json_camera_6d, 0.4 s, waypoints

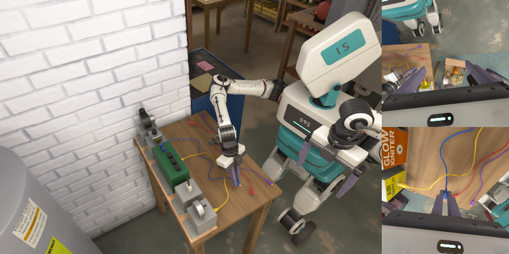R 195 235 1043, 23 81 54, 71 -52 48, 13. L 399 155 746, 5 71 70, 56 56 -61, 128. Base. Camera 994, -5 -71 -70
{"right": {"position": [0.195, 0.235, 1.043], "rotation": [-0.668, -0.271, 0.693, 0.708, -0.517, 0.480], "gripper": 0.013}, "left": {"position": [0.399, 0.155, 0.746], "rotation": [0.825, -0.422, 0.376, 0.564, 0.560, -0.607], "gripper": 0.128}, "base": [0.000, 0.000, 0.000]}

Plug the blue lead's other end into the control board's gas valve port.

{"right": {"position": [0.155, 0.215, 1.065], "rotation": [-0.265, -0.452, 0.852, 0.957, -0.233, 0.174], "gripper": 0.000}, "left": {"position": [0.399, 0.155, 0.745], "rotation": [0.825, -0.422, 0.376, 0.563, 0.560, -0.608], "gripper": 0.128}, "base": [0.000, 0.000, 0.000]}
